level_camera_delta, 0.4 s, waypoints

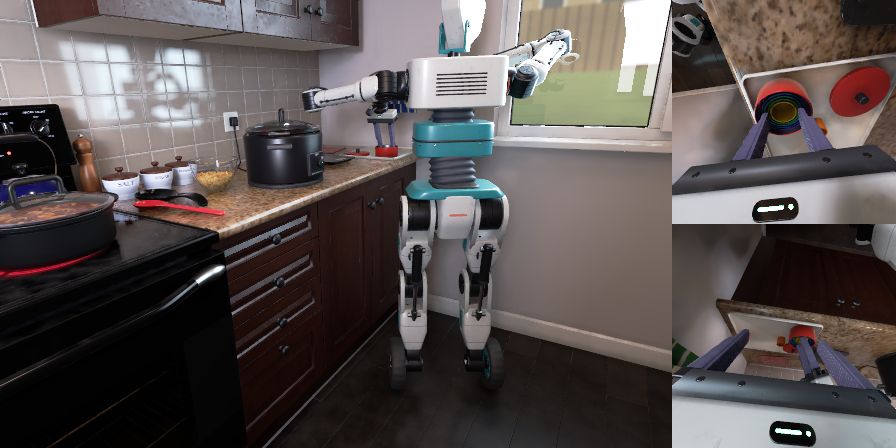R 444 142 1905, -54 77 34, -53 0 -85, 128. L 225 255 1947, 18 94 29, -85 0 53, 53. Base. Camera 1226, -1 31 95, 100 3 0

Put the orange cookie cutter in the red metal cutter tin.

L500493500 B500500500
